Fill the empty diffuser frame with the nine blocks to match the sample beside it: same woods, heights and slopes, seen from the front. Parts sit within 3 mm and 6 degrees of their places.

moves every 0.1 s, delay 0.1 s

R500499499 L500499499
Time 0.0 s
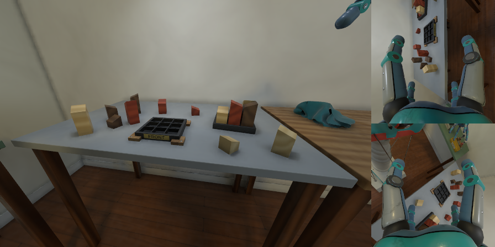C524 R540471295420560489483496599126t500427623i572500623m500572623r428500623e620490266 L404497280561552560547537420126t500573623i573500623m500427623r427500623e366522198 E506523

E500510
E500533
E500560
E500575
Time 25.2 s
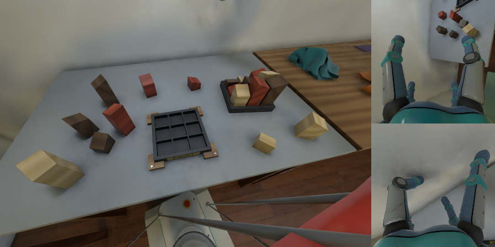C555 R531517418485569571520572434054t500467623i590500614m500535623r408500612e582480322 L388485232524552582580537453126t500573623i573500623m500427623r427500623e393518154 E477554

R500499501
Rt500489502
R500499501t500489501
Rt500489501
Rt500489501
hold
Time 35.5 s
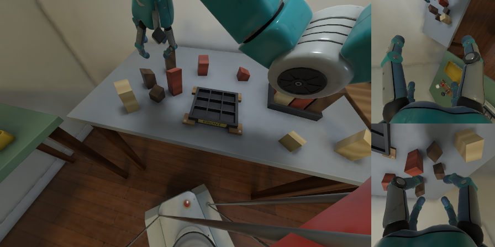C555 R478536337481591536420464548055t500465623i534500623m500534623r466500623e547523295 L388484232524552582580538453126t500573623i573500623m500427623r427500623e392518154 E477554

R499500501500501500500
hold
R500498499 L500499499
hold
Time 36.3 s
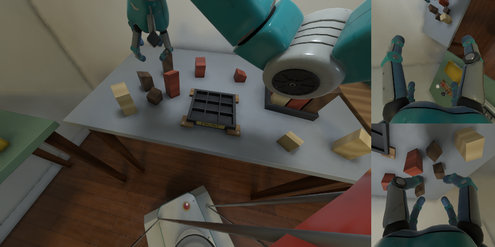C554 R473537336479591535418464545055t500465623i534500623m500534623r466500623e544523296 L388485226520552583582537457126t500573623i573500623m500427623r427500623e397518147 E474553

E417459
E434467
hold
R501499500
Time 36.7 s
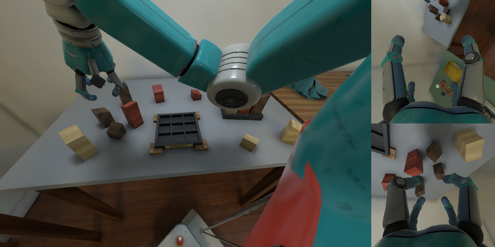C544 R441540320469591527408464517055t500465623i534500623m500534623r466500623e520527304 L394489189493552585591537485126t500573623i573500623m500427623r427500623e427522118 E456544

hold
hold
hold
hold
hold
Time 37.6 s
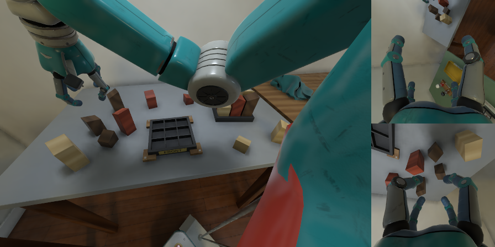C543 R435538317481595525404477517055t500465623i534500623m500534623r466500623e509521305 L395489186490552585592537488126t500573623i573500623m500427623r427500623e430522115 E454543

R488512496499503482500e473472502
R490532498499503485500
R493544497499501491500
R497546498500500496500
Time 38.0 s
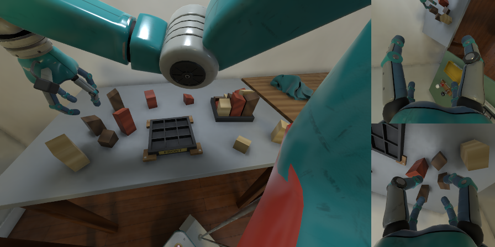C543 R431549316503597524402498520055t500465623i534500623m500534623r466500623e500513303 L395489186490552585592537488126t500573623i573500623m500427623r427500623e430522115 E454543

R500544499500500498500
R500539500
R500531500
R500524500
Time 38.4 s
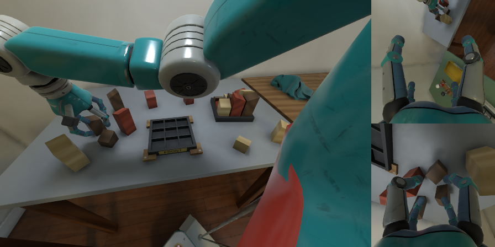C543 R431565316505597524402500520055t500465623i534500623m500534623r466500623e500515300 L395489186490552585592537488126t500573623i573500623m500427623r427500623e430522115 E454543

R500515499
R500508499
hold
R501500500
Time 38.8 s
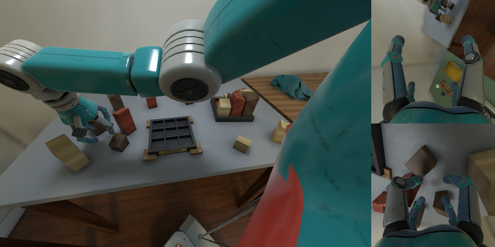C543 R431571316505597524402500520055t500465623i534500623m500534623r466500623e500517299 L395489186490552585592537488126t500573623i573500623m500427623r427500623e430522115 E454543

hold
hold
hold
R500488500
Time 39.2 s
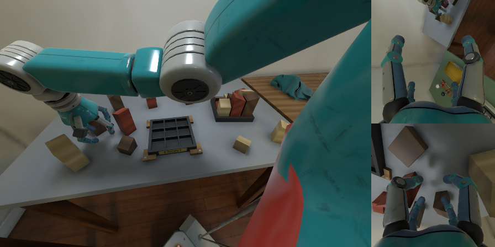C543 R431571316505597524402500520055t500465623i534500623m500534623r466500623e500517299 L395489186490552585592537488126t500573623i573500623m500427623r427500623e430522115 E454543

R501477499
R503466498500501500500 L501498499
R506459497
R511453496500502500500
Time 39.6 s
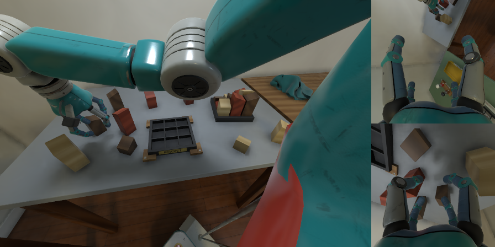C543 R431561315505597524402500520055t500465623i534500623m500534623r466500623e501516300 L396489186490552585592537488126t500573623i573500623m500427623r427500623e430522115 E454543

R517452494500504500500e506490523
R524465491500505500500e514480542
R530485490500506499500e519477546
R525516492e518487532
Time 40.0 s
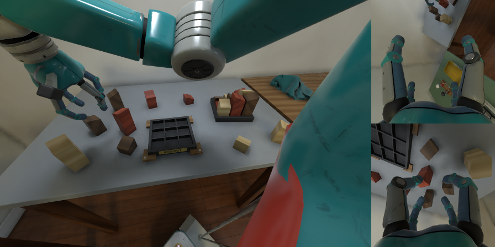C543 R441544312506597524404499527055t500465623i534500623m500534623r466500623e506510315 L396489186490552585592537488126t500573623i573500623m500427623r427500623e430522115 E454543

R514540494499503499500e513497516
R506547497e509506502
R503543499e506512494
R502535499e504512492
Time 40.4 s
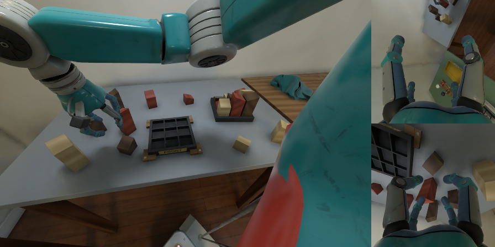C543 R445562311507597523404500530055t500465623i534500623m500534623r466500623e511511318 L396489186490552585592537488126t500573623i573500623m500427623r427500623e430522115 E454543

R501526499e502509494
R499516500
R500510500
hold
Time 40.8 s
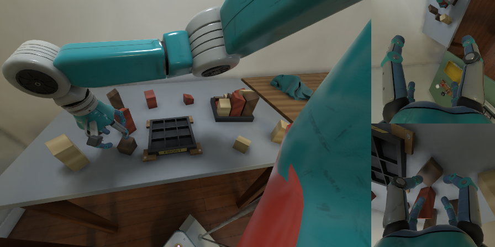C543 R445570311507597523404500529055t500465623i534500623m500534623r466500623e511513316 L396489186490552585592537488126t500573623i573500623m500427623r427500623e430522115 E454543

hold
hold
R500499500
hold
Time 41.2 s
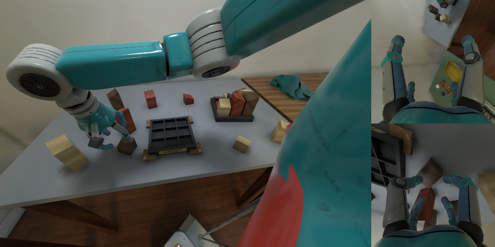C543 R445571311507597523404500529055t500465623i534500623m500534623r466500623e511514316 L396489186490552585592537488126t500573623i573500623m500427623r427500623e430522115 E454543

hold
hold
R504501498t500502499i496500499m500496499r504500499
R508504496t500506499i491500498m500491498r509500498
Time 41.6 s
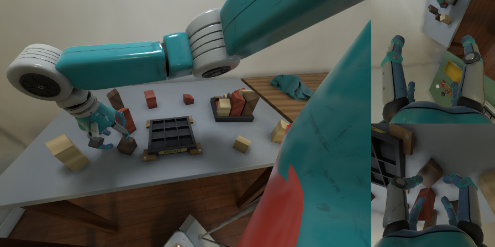C543 R445571311507597523404500529055t500466623i534500623m500534623r466500623e511514316 L396489186490552585592537488126t500573623i573500623m500427623r427500623e430522115 E454543

R511508496t500501500i500500501m500499500r500500501
R511510496500499500500t500499501i503500501m500503501r497500501
R508512498t500497501i504500501
R503512499
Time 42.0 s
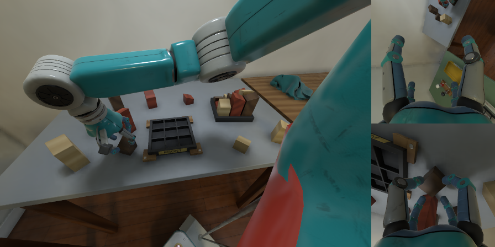C543 R449575309507597523404500529051t500467623i533500623m500532623r468500623e514517316 L396489186490552585592537488126t500573623i573500623m500427623r427500623e430522115 E454543

R501510499m500501500
R500507499
R500503500
hold
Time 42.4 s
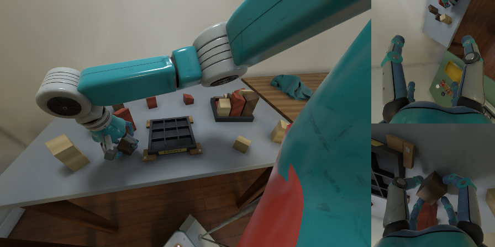C543 R449580309507597523404500528054t500466623i533500623m500534623r466500623e515518315 L396489186490552585592537488126t500573623i573500623m500427623r427500623e430522115 E454543

hold
Rt500504500i496500500m500496500r504500500
Rt500508500i492500500m500492500r508500500
Rt500508498i488500497m500488497r512500497
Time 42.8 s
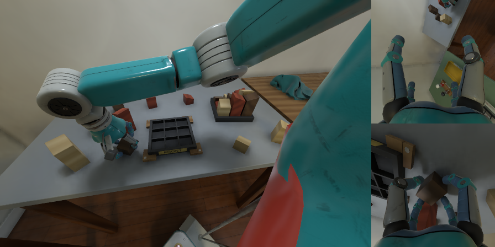C543 R449580309507597523404500528047t500470623i530500623m500531623r469500623e515518315 L396489186490552585592537488126t500573623i573500623m500427623r427500623e430522115 E454543

Rt500502500i497500500m500497500r503500500
Rt500503499i496500499m500496499r504500499
Rt500514495i480500492m500482493r520500492
Rt500524488i467500481m500468482r534500481
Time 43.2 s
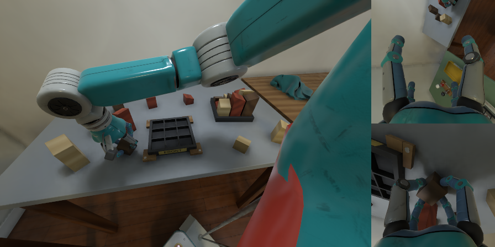C543 R449580309507597523404500528038t500474622i526500623m500525622r474500623e515518315 L396489186490552585592537488126t500573623i573500623m500427623r427500623e430522115 E454543

Rt500527485i462500475m500464476r537500475
R501497500i463500476r536500476
R501491500t500525486i464500477m500465478r535500478
R503482500500500502500
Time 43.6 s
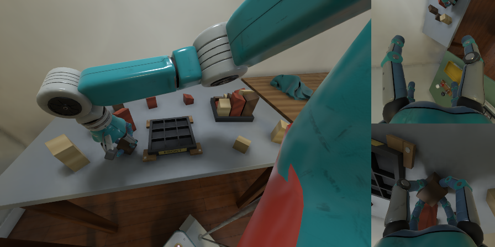C543 R450579309507597523404500528035t500475622i525500622m500524622r475500622e515518315 L396489186490552585592537488126t500573623i573500623m500427623r427500623e430522115 E454543

R509474500501498506500
R518472501501495511500
R529475503502491517500
R540481504503488519500
